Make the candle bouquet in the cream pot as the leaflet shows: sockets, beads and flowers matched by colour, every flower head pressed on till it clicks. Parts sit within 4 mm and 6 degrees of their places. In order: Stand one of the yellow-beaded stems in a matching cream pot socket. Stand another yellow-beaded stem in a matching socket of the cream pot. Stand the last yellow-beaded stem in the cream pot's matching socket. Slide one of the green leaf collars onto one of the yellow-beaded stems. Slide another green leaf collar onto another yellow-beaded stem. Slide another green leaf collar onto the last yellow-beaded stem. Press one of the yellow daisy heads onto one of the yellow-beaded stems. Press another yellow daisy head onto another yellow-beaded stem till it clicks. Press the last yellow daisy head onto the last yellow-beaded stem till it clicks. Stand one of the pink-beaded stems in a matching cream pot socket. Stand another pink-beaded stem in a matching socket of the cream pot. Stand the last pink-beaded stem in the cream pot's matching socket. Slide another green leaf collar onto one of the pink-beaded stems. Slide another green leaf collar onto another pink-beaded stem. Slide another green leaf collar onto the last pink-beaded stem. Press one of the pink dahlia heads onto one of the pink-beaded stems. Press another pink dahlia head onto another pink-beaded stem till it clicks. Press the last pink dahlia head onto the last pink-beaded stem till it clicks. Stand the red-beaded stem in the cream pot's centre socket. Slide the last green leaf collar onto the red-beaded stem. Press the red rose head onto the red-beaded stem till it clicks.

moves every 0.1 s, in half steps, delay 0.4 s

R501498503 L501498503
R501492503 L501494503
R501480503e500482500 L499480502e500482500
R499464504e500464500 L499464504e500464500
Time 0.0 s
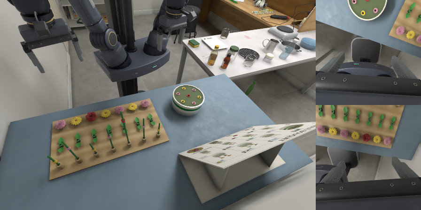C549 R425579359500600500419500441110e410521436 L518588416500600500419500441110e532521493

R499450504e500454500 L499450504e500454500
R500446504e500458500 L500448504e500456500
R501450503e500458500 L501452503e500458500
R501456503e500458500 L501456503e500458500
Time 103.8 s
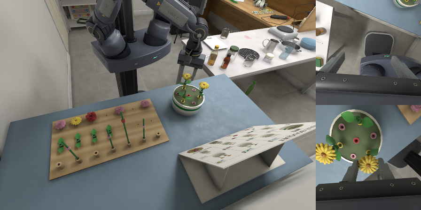C549 R542619399501600499405501532045e473524408 L547571463500600500419500441110e536507539

hold
hold
hold
R497502501
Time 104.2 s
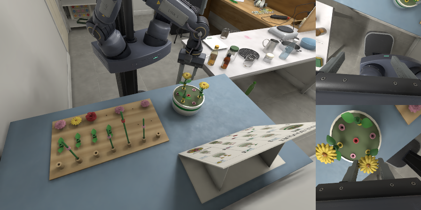C549 R541617399500600500405500532045e472523408 L547571462500600500419500441110e536508539

R498508499
R498512499
R498510499500500500520
hold
R497500501
R497500501
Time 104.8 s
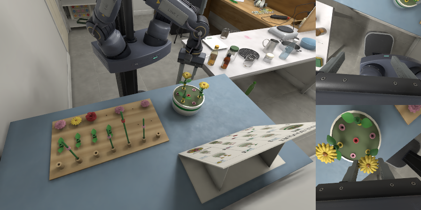C549 R541617399500600500405500532045e472523408 L547571462500600500419500441110e536508540

hold
hold
R497496501e496504494
R497484501
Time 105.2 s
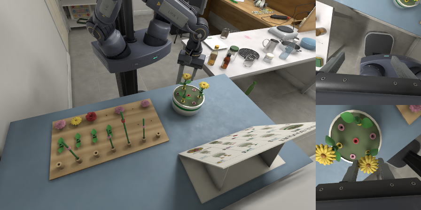C549 R541619399500600500405500532051e473524408 L547571462500600500419500441110e536508540

R498468499
R497450501500496500500
R492438499500490500500
R475434492501478498500
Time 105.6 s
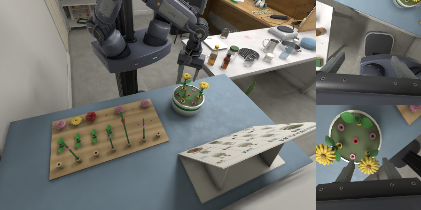C549 R541619399500600500405500532065e472524407 L547571462500600500419500441110e536508540

R453444484500468500500
R422472474500464500500
R404504466500464500500
R396522464500466500500
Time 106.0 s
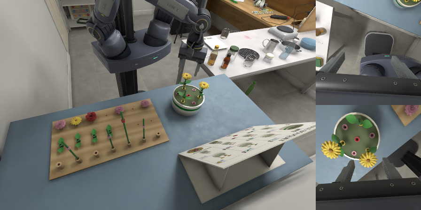C549 R541609398500600500404500529065e469521409 L547571462500600500419500441110e536508540

R393526460500466500500
R394526463500468500500
R394526463499468502500e429494494
R392526462499468502500
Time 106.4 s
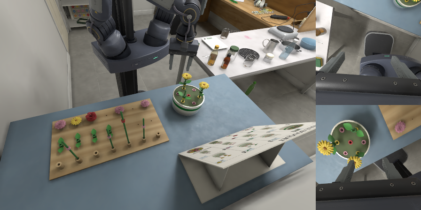C549 R527603393500600500400500504065e455516407 L547571462500600500419500441110e536508540

R394528463500468500500
R396528464500468500500
R396526464499468502500
R394526463499466502500
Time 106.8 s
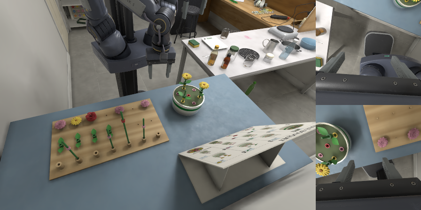C549 R504609385500600500402500479065e438513406 L547571462500600500419500441110e536508540

R396526464500466500500
R396526464500468500500
R396526464500468500500
R398526464499468502500
